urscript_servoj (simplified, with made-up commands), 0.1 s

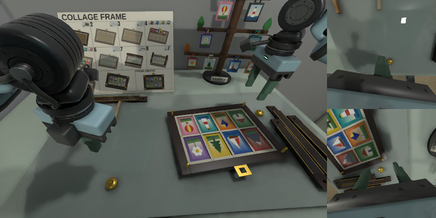R joints 135 54 -81 91 94 -105 -48, 567 -348 117, 0 0 -100, 100 -7 0, 63. L joints 143 34 -87 121 -75 98 68, 424 127 104, 2 8 -100, -33 -94 -8, 0. Torso joints 222. Base. Camera 251 -10 373, 71 -8 -70, -11 -99 0
right: servoj([2.3642, 0.9413, -1.4066, 1.5836, 1.6469, -1.8385, -0.8390])
right: rq_move(108)
left: servoj([2.4986, 0.6000, -1.5206, 2.1152, -1.3054, 1.7069, 1.1873])
left: rq_move(255)
set_torso([0.222])
set_base([0.000, 0.000, 0.0000])

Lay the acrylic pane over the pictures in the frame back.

right: servoj([2.3538, 0.8331, -1.4091, 1.5578, 1.6559, -1.8253, -0.5079])
right: rq_move(184)
left: servoj([2.4709, 0.6499, -1.5296, 2.2553, -1.3248, 1.6754, 1.2723])
set_base([0.000, 0.000, -0.0001])
